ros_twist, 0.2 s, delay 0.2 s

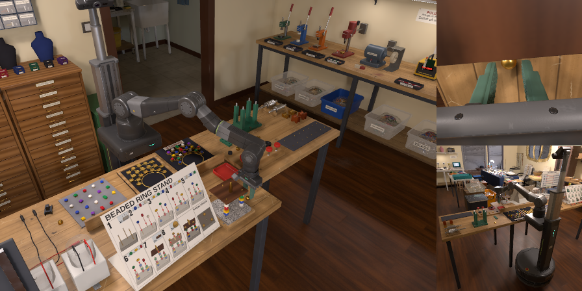R 799 196 31, -1 0 -100, -100 0 1, 30. Base. Camera 1551 -652 1065, -62 54 -56, 65 76 1

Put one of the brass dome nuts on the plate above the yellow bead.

twist: {linear: {x: 0.004, y: 0.000, z: -0.008}, angular: {x: 0.00, y: 0.00, z: 0.00}}
gripper: {position: 0.013}
cmd_vel: {linear: {x: 0.000, y: 0.000}, angular: {z: 0.00}}
